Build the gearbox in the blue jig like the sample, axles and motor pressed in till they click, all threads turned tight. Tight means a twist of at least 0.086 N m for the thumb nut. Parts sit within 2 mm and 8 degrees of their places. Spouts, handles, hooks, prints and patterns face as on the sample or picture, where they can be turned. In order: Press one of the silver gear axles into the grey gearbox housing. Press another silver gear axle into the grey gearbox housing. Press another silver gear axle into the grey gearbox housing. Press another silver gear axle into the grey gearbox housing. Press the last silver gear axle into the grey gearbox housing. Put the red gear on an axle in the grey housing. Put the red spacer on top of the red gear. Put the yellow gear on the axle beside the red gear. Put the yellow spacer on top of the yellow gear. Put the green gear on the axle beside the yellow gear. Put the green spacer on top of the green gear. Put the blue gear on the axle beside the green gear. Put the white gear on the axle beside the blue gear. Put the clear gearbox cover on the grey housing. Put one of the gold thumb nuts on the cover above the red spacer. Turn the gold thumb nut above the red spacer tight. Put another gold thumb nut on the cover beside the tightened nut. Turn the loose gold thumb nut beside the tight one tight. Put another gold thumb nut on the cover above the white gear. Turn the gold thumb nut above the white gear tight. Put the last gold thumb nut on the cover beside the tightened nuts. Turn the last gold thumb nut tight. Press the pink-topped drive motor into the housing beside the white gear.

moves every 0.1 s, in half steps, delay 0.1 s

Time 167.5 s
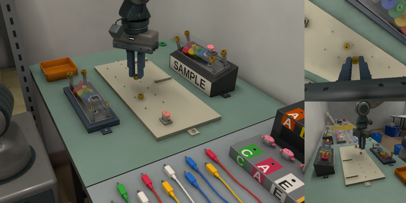C532 R488594438500600501406499535015e418503400

R478480457500416500500
R475490452498406499500
R476496450498398499500
R475500452500392500500
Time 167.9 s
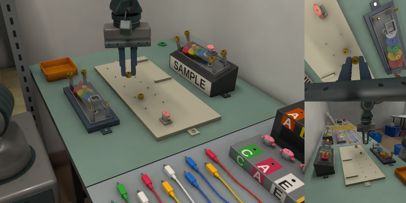C532 R484590428500600500403500476015e409502397

R475500452500388500500
R474500450500388500500
R476500450498392499500
R477500453498398499500
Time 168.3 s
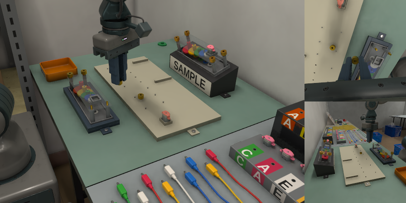C532 R479590418499600501449500414015e401502394

R479502462500410500500
R483504467499426502500
R488504477500448500500e490502478
R494504486500470500500e498502466
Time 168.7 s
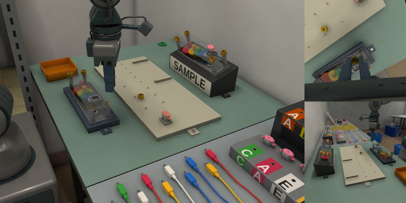C532 R475591411499600500506501400015e395502391

R494510487500486500500e503502465
R492516485500494500500e502502469
R494514487500496500500e500502479
hold
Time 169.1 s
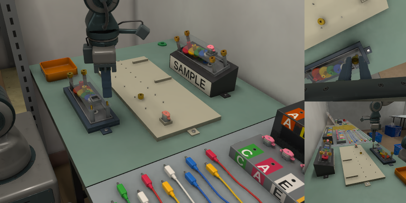C532 R473594407499600501517501401015e395503383

hold
hold
R500506500
R498514499
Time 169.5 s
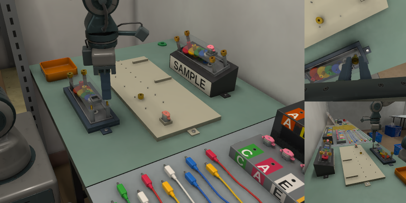C532 R473594407499600501517501402015e395503383

R499518497
R501514498
R500510500
hold
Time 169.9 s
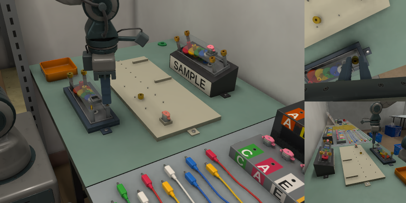C532 R473597407499600501517501401015e396503384

hold
R500500500500550500500
R500500500500600500500
R500500500500624500500
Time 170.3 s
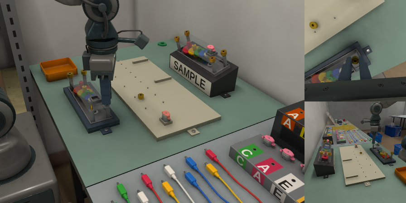C532 R473597407499600501494501400015e396503384

R500500500500624500500
R500500500500624500500
R500500500500626500500
R500500500499626502500
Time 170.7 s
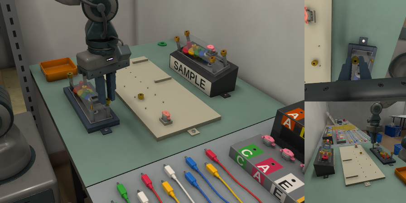C532 R473597407499600501419500442015e396502387

R500500500499624502500
R500500500500624500500
R500500500500626500500
R500500500499626502500
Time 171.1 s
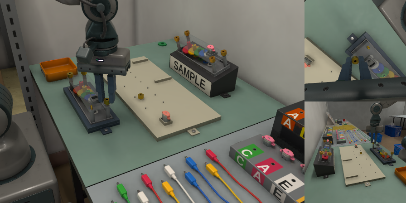C532 R473597407500600501404499527015e395502390

R502500501499626502500
R500500500500626500500
R500500500500624500500
R500500500500624500500
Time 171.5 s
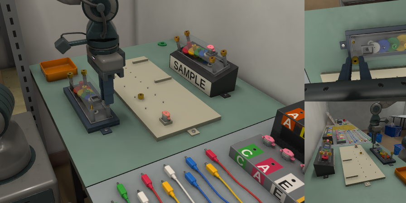C532 R473597407499600500461499592015e395502392

R502500501500626500500
R500500500500626500500
R500500500500626500500
R501500498500626500500
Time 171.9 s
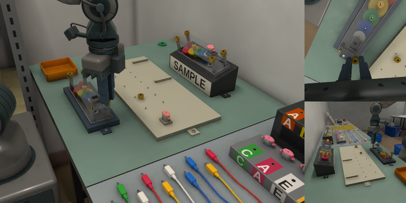C532 R473597407499600500548500588015e395502394

R501500498500624500500
R501500498500624500500
R498500499500626500500
R498500499500626500500
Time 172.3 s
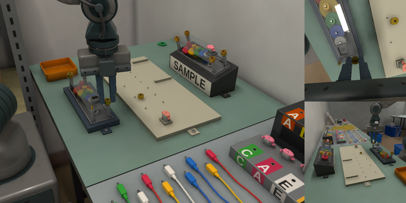C532 R473597407499600501598501518015e394502396

R500500500500616500500
R500500500500576500500
hold
hold
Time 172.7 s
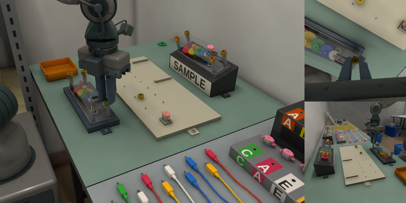C532 R473597407499600501588501453015e394502398

R500500500500500500500
hold
R500500500500500500510
R500500500500500500508
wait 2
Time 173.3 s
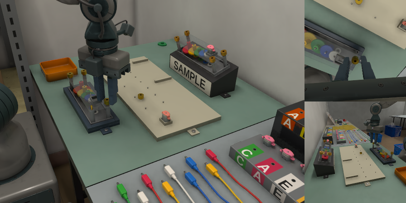C532 R473597407499600501588501452023e394502398

R500500500500492500500
R500498500500450500500
R502496501500406500500
R502496501500380500500
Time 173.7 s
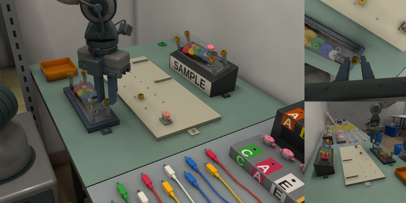C532 R473597407499600501593501464023e394502398

R500498500500376500500
R500500500500374500500
R500500500500374500500
R500500500500374500500
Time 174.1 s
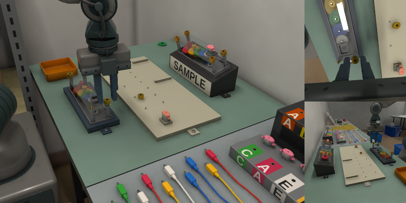C532 R473597407499600501587500549023e394502395

R498500499500376500500
R500500500500376500500
R500500500500374500500
R500500500500374500500
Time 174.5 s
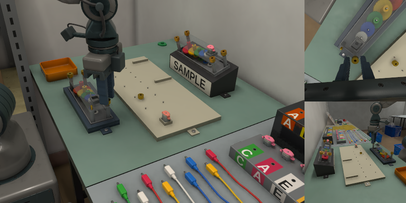C532 R473597407499600501517499599023e395502393

R500500500500374500500
R500500500500374500500
R500500500500374500500
R500500500500376500500
